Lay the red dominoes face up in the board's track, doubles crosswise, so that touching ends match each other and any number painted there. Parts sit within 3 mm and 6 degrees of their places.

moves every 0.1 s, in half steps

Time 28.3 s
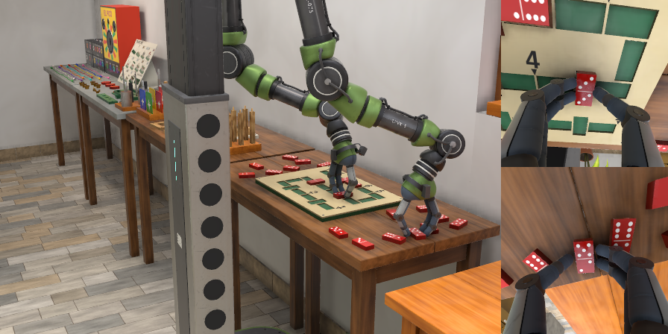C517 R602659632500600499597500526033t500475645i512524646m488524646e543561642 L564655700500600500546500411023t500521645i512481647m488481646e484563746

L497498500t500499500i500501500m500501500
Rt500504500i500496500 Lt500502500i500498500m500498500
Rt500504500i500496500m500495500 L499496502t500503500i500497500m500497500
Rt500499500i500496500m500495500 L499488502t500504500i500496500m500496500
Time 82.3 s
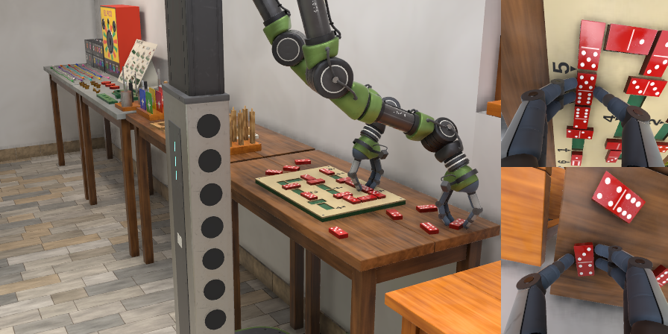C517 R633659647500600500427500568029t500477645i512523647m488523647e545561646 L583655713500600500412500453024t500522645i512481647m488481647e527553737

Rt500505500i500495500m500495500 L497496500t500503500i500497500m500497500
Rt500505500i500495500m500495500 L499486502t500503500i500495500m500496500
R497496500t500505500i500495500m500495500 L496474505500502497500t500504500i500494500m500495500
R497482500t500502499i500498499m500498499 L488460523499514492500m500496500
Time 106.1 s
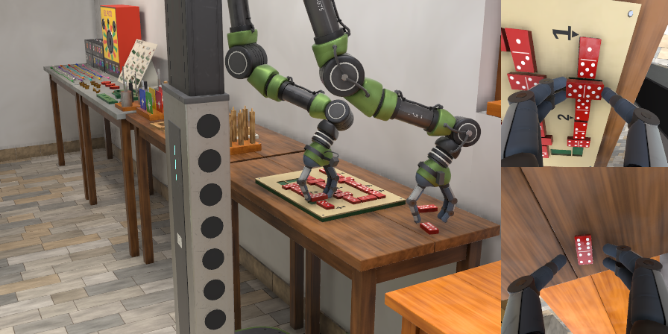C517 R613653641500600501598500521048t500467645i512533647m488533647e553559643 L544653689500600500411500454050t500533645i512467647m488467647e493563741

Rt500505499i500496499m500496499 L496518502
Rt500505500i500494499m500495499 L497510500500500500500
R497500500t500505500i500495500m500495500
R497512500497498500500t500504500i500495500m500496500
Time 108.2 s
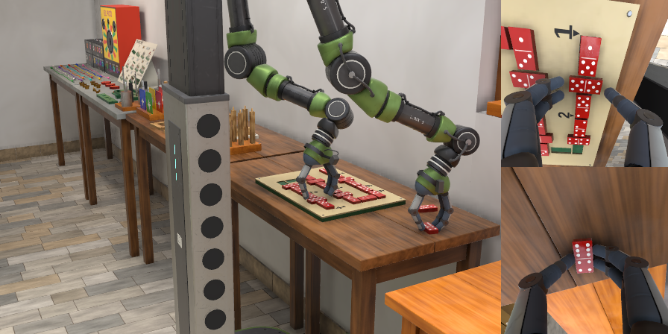C517 R613659641500600500598500522024t500479645i512519647m488520647e556558644 L544650690500600500411500454060t500539646i512462647m488462647e492563741

R493466507500500490500t500510497i500494498m500494498 L473416552500504497500t500501500
R481444516500498483500 L460424582496506495500
R460432535501496478500i500493498m500493498 L452444608494508491500
R436434558503496475500 L450466624492510484500
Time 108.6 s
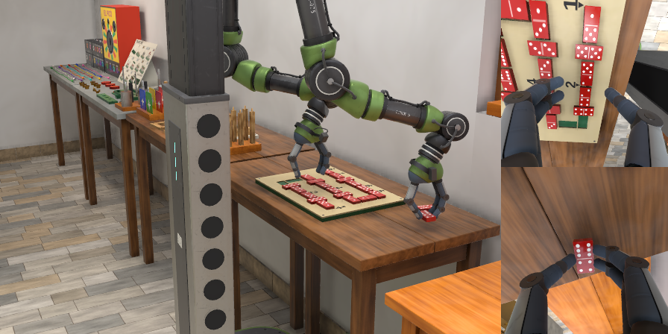C517 R610650645510600500597491523023t500480645i512520647m488520647e543561644 L538638704503600497410502457060t500539646i512462647m488462647e479563749

R415450580505494479500 L454482632492510480500
R401470596507492487500 L462490635495510476500
R394486606508490496500 L471492637501508478500
R390496608509490501500 L481494636508508479500
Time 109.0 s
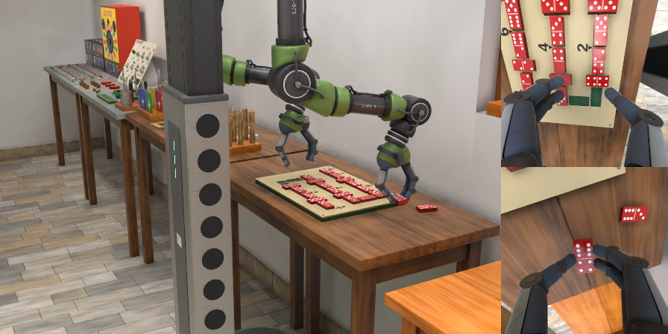C517 R593645661517598504595483527022t500480645i512520647m488520647e522563643 L532636727516598493408512462060t500539646i512462647m488462647e459560751

R389500610509490504500 L488496637513508482500
R389502610509490504500 L492498637519508487500
R388502611510490507500 L489498638523506492500
R388502611507490510500 L487498638524504498500
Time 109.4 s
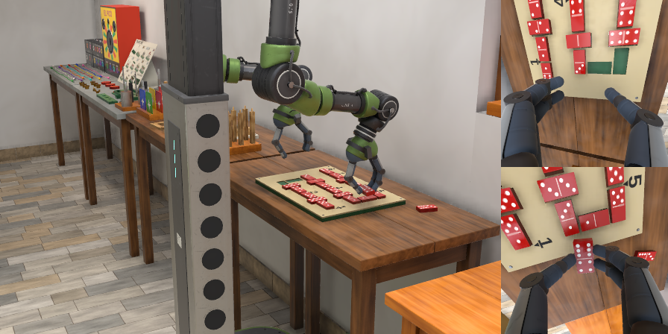C517 R577645678515599508594483531022t500480645i512520647m488520647e514562637 L531636747523597500408522467060t500539646i512462647m488462647e452557741

R388502611503490512500 L482500638523504502500
R389504613498492516500 L475502637523504506500
R389506613494492515500 L465502635520504510500
R390506615491492516500 L454502632518504513500
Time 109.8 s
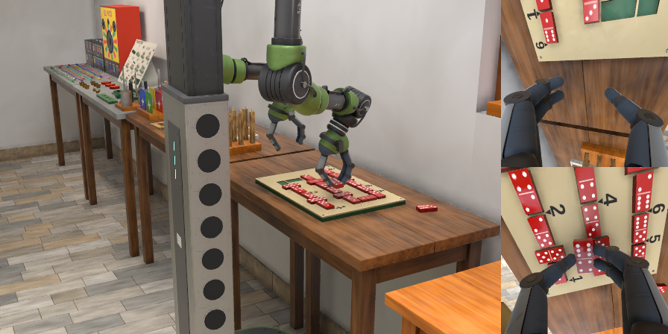C517 R558645697507599508593490536022t500480645i512520647m488520647e518563635 L528636771521597510407523472060t500539646i512462647m488462647e457558732

R388506614488490513500 L440502624513504517500
R387504616487490511500 L427502618508506520500
R387504613490490507500 L411504603498506523500
R389506610494492505500 L399508585487506525500
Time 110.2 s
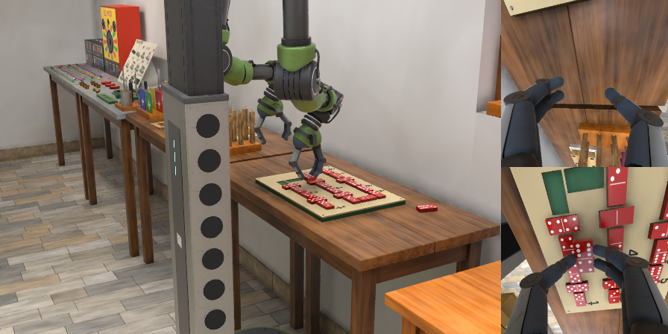C517 R536646718501600500590499543022t500480645i512520647m488520647e526563646 L514636793510599513404513476060t500539646i512462647m488462647e467560728

R399512600498492503500 L395510557481506523500
R415518584500494503500 L403508529480506518500
R440522560 L420506504483506513500
R464524533502498501500 L444502492490504507500
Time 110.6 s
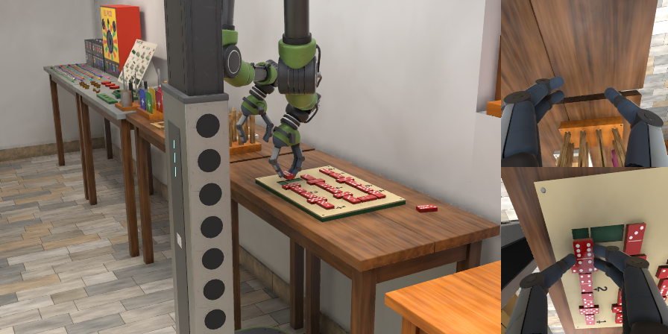C517 R523650732501600499589500546022t500480645i512520647m488520647e527562659 L498638798501600501402501478060t500539646i512462647m488462647e474561728

R483522513 L467500488
hold
hold
hold
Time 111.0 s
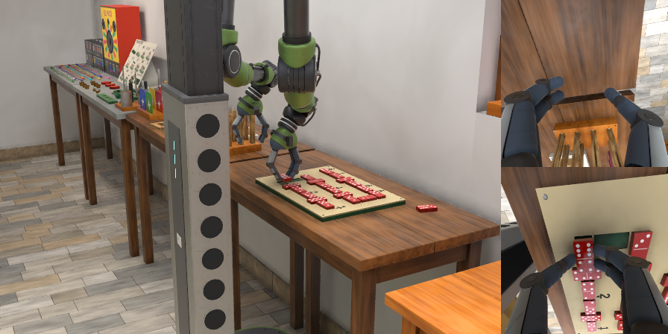C517 R522652733500600500589500546022t500480645i512520647m488520647e527561663 L496638797500600500402500479060t500539646i512462647m488462647e475561726

L498500499
hold
R498500499
R498508499
R500514497502502501500
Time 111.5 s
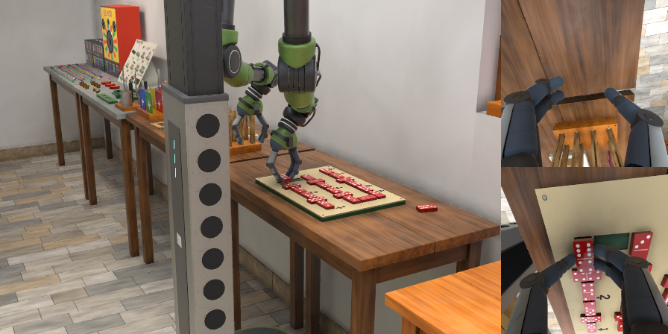C517 R522653733500600500589500546022t500480645i512520647m488520647e527561663 L495638797500600500402500479060t500539646i512462647m488462647e475561726

R500518497
R501516498
R500512500500500500500
hold
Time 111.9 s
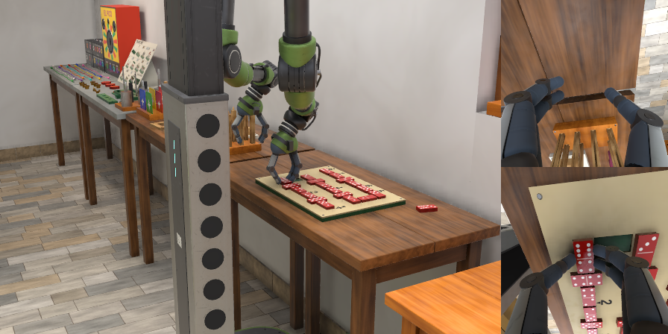C517 R522655733500600500589500545022t500480645i512520647m488519646e528561664 L495638797500600500402500479060t500539646i512462647m488462647e475561726

hold
hold
R498500496
R497498493
hold
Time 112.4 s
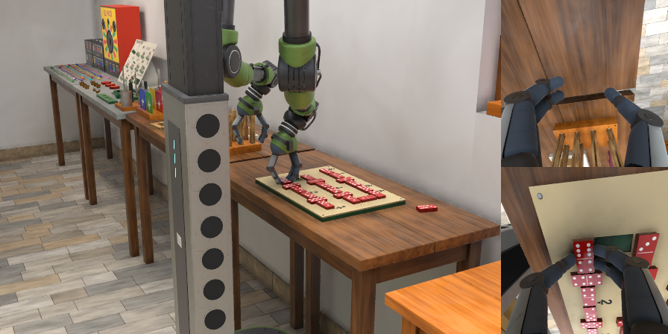C517 R522655733500600500589500545022t500480645i512520647m488520647e528561664 L495638797500600500402500479060t500539646i512462647m488462647e475561726

R498502496
hold
hold
hold
R498500499t500506498i500495499m500495499
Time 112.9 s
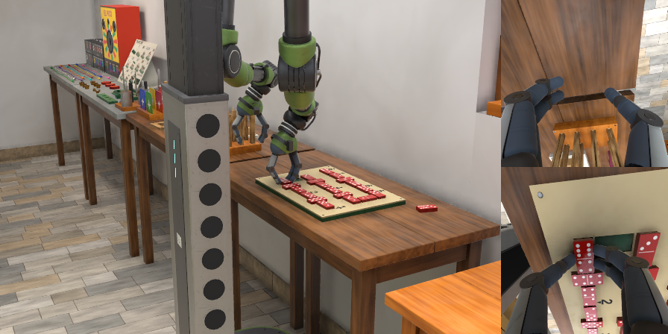C517 R522655732500600500589500545022t500480645i512520647m488520646e527561664 L495638797500600500402500479060t500539646i512462647m488462647e475561726

Rt500502500i500498500m500498500
Rt500499500i500501500m500501500
R500496497t500498500i500502500m500502500
R500482497t500497500i500503500m500504500
